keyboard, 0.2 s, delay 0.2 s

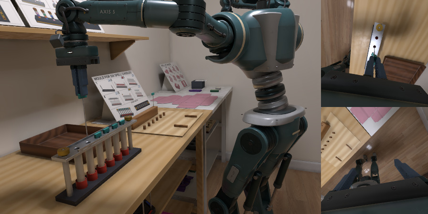R 378 -46 1398, 0 100 0, 80 0 60, 110. L -226 95 654, 0 100 -2, -92 1 40, 7. Base. Camera 377, -1 23 97, 100 5 0

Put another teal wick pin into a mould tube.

L> a1 f22 s1 i1 x7
